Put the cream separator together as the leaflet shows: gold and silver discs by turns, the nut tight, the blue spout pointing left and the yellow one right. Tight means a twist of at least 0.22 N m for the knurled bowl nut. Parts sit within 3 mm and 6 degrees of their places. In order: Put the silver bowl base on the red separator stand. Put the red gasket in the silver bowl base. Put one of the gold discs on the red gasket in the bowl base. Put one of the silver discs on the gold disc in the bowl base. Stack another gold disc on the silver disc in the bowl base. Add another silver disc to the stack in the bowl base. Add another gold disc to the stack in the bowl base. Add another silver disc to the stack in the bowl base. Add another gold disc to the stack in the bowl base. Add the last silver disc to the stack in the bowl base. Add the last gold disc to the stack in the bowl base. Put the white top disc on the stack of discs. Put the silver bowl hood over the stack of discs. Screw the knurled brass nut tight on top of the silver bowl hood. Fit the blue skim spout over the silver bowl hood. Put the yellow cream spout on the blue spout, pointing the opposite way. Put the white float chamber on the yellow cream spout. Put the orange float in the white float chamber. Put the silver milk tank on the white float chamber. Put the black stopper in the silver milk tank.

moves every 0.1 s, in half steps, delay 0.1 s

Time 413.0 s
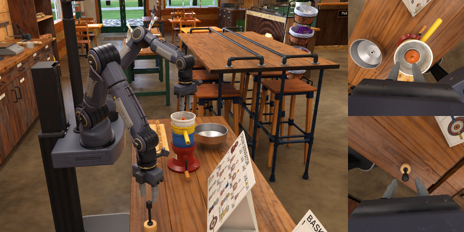C521 R475675499500600500576500435048e440552527 L514636628500600500423500436034e458556679

L573534609
L570548604
L570564598
L568574594
L565584587
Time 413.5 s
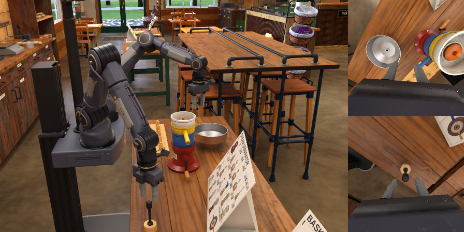C521 R475675499500600500576500435048e440552527 L532645654500600500423500436046e465564688

L561588580499498498500
L554596570
L546600560
L530594541
L517580523
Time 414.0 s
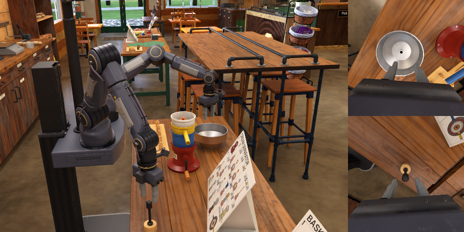C521 R475675499500600500576500435048e440552527 L547669673499600500423499436046e476583693

L507556510
L502536504
L498514501
hold
hold
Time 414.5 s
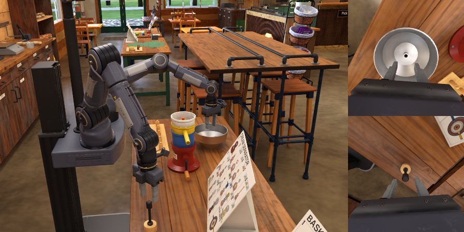C521 R475675499500600500576500435048e440552527 L550682676500600500423500436046e480592693

hold
hold
L498510501
L496522502
L497540504e508530503
L497552504e511540504
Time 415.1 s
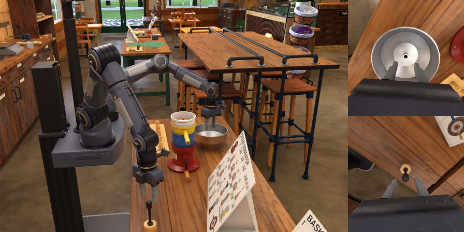C521 R475675499500600500576500435048e440552527 L550686676500600500423500436046e480594693

L499562503
L498562501
L498562501
L496556502
L498542501
